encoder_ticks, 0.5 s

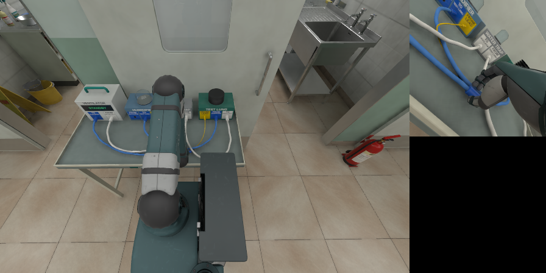R joints 91 61 135 -65 -7, 65 -402 25, -8 -21 -98, 9 -98 20, 25, tips 15 27 124, 24 67 125, 7 67 125. Torso joints 763. Base. Head -90 54. Camera -60 100 885, 0 -58 -81, -100 0 0
3081,2743,3589,1304,1967,25,15,27,124,24,67,125,7,67,125,763,0,0,2048,1025,2666

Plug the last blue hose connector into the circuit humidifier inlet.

3080,2744,3588,1307,1967,14,15,34,124,24,63,125,7,60,125,763,0,0,2048,1026,2667
